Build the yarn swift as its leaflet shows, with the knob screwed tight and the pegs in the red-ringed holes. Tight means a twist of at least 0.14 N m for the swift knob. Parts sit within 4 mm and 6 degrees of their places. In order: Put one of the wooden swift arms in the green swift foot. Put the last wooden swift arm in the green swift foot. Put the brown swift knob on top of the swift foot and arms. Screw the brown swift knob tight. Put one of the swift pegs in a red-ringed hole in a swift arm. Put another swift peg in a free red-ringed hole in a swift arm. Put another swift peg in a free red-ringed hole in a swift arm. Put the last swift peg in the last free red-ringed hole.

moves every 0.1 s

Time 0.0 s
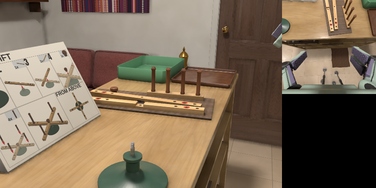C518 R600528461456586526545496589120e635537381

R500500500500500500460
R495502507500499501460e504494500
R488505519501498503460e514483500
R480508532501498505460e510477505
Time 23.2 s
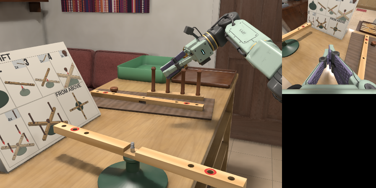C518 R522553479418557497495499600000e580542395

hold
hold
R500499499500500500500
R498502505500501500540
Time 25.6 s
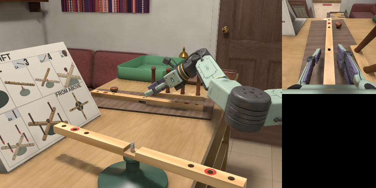C518 R511586524425557533540500592048e565562415

R500515500
R500513500
R500508500
hold
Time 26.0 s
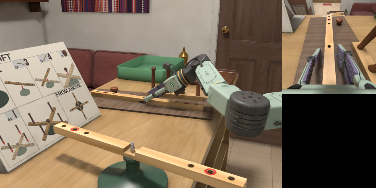C518 R511590524425557533540500592048e565565414

hold
R500500500500500500460
R500500500500500500460
R500500500500500500460
R500500500500500500460
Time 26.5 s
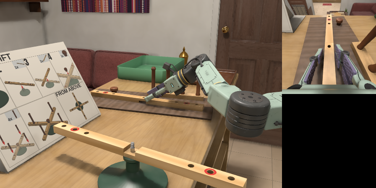C518 R511590524425557533540500592033e565565414

hold
hold
hold
hold
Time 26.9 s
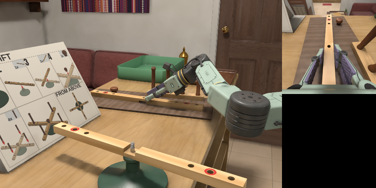C518 R511590524425557533540500592029e565565414

hold
hold
R501488499
R504474496
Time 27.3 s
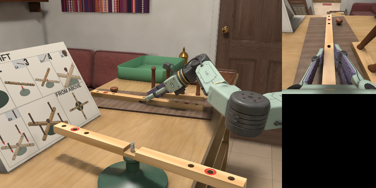C518 R511589524425558533540500592029e565565414

R512464488
R519461480
R522464471500497501500e512478478
R522466463500492500500
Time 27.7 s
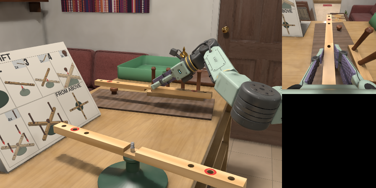C518 R518574516425557532539500592029e568557408

R518473457500487500500
R514478452500483500500
R510483450499481501500
R507485448499480500500
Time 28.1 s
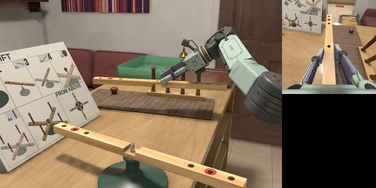C518 R524564497420558515518500598029e574550400

R502487446500480500500e516485482
R498489446500480500500e523474478
R493492444500480500500e524475479
R488495444500480500500e521485480
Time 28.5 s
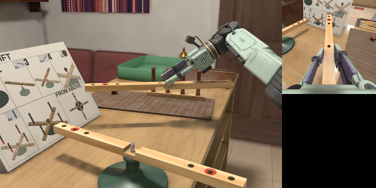C518 R523560475419558492490500600029e582541392

R484498445500481500500e515497484
R483499445499481501500
R483498445499481501500
R483499446500482500500e516489489
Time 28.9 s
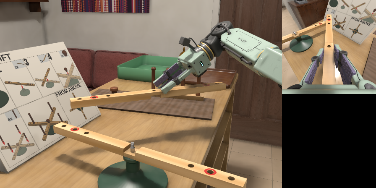C518 R516559452424557470464500593029e588540385

R482499446500482500500e518482491
R482498445500481501500e515485493
R483498447500482501500
R483499446500482500500
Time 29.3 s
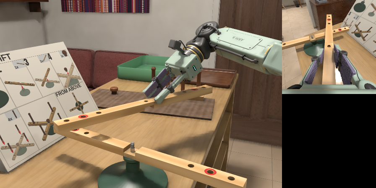C518 R508559430434558452441500580029e593535382

R483499446499482500500
R483499447499482501500
R484502450499483501500
R486506457500485500500
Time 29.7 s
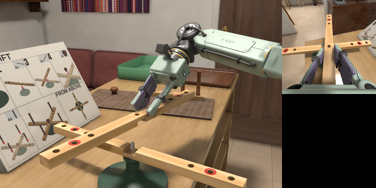C518 R501559408449558436422500563029e594536382

R491513472500490500500
R495518487499495501500
R498514497499499501500
hold
